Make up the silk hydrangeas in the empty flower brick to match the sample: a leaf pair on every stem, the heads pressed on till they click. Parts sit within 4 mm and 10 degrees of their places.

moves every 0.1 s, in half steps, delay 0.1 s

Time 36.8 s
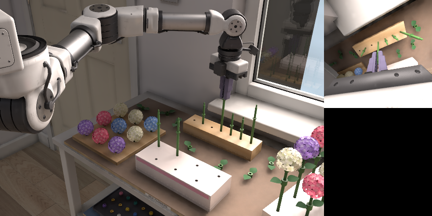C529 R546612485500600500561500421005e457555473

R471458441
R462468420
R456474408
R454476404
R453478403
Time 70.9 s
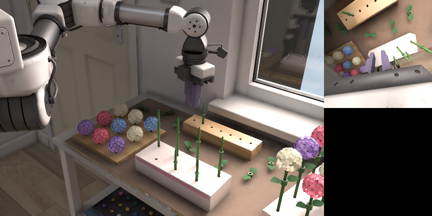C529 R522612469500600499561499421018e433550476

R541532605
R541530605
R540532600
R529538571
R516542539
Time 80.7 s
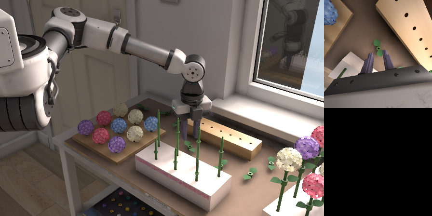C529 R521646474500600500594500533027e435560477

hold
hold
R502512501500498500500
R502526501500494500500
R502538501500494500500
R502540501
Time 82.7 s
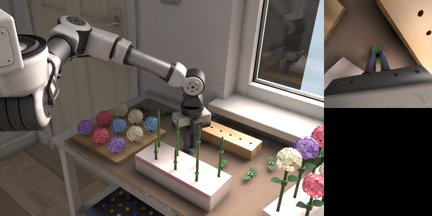C529 R521657475500600500593500537013e437566478

R499458494
R495434486
R490422473
R487410463
R485404456500502500500
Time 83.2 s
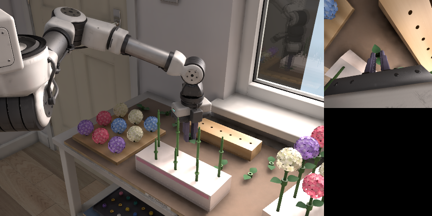C529 R520642471500600500593500537013e433556477

R486402455
R485404454
R486404455
R486404452
R483412442e483480492
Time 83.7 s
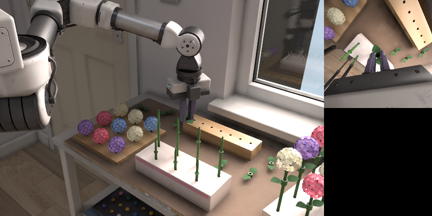C529 R516617459501600500593499536013e428541473

R480428430499502502500e488492496
R474464421
R472500414e502510504
R476544422500502500500e511544516
R483572440e516554519
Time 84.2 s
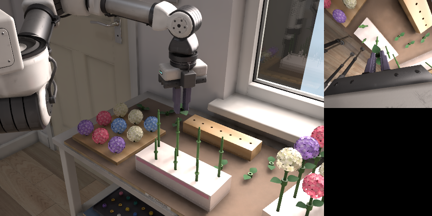C529 R509609438500600501594500534013e427543473

R489572464e512542514
R495554484e510526507
R496528495e503512502
R498510499e499504502
Re497498500
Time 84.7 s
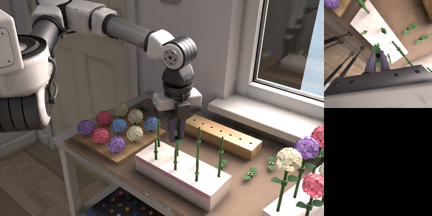C529 R507620433500600500594500534013e429549475

hold
hold
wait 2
R502514501
R502528501
R502530501
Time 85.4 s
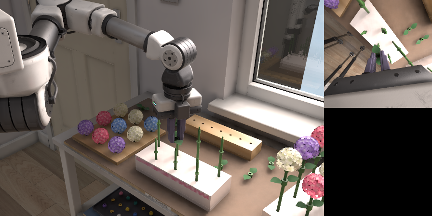C529 R508622433500600500594500534013e430550476

R500524500
R500518500
R498514499
R500508500
hold
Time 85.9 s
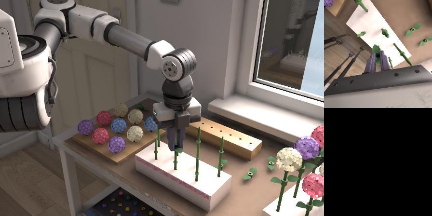C529 R508628433500600500594500534013e430552476

hold
hold
R500520500
R500538500
R498548499
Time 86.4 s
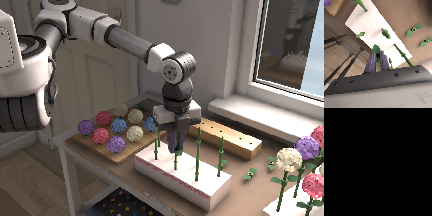C529 R508632433500600501594500534013e431554476

R498542499498500499511
R500526500
hold
R500506500
hold
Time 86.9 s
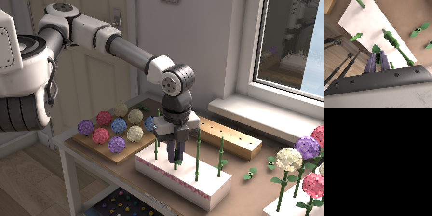C529 R508638433500600500594500534024e432557477

R500500500
hold
hold
hold
R500478500
R500452500500500500503
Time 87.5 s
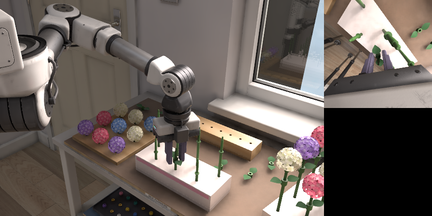C529 R508637433500600500594500534024e431557477

R503424502
R509408504502502501500
R527400507500506500500
R543406512500512500500
R566428519500516500500
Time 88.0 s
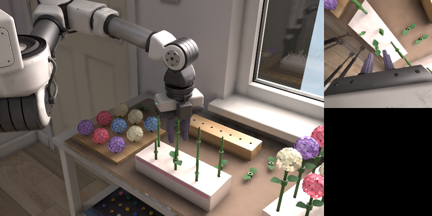C529 R511616434500600500595500532027e432546475

R582454524500520500500
R595492526500524500500
R597524527500524500500
R593548526502524501500
R588560526502522501500
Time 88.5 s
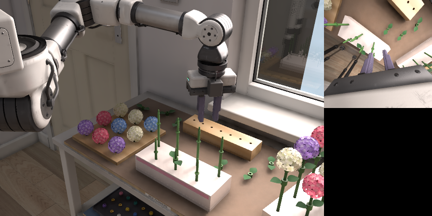C529 R535612441500600500599500511027e451549473

R586564524501522498500
R586566524501522498500
R585566526501522498500
R585566526501522498500
R585566526501522498500
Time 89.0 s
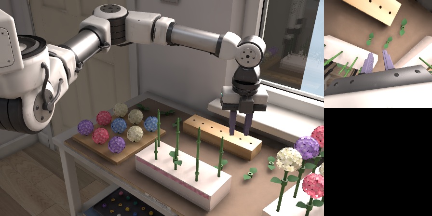C529 R557629447499600500600501491027e470560469

R586566524501522498500
R585566523501522498500
R580560522501520498500
R564550521501516498500
R546536515501512498500
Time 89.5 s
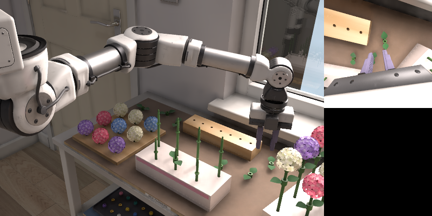C529 R576643453499600499597500475027e489571458

R524520508
hold
R500500503
hold
hold
